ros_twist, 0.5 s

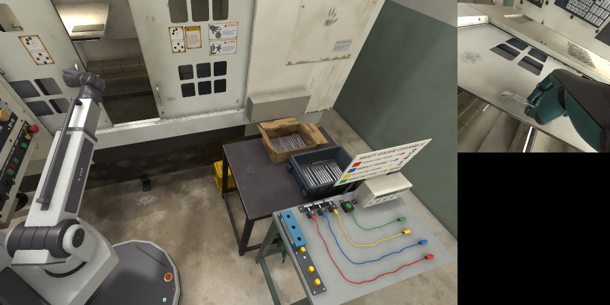R 601 494 443, 70 66 -27, -69 73 0, 4, tips 14 31 123, 21 51 119, 8 49 119, -8 28 64, -17 31 56. Base. Camera 102 -569 1020, 58 29 -76, 48 -88 3

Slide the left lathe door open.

twist: {linear: {x: -0.187, y: 0.189, z: 0.000}, angular: {x: 0.00, y: 0.00, z: 0.00}}
gripper: {position: 0.000}
thumb: {thumb_x: 0.000, thumb_y: 0.000, thumb_z: 0.000}
index: {index_x: 0.000, index_y: 0.000, index_z: 0.000}
middle: {middle_x: 0.000, middle_y: 0.000, middle_z: 0.000}
ring: {ring_x: 0.000, ring_y: 0.000, ring_z: 0.000}
little: {little_x: 0.000, little_y: 0.000, little_z: 0.000}
cmd_vel: {linear: {x: 0.000, y: 0.000}, angular: {z: 0.000}}
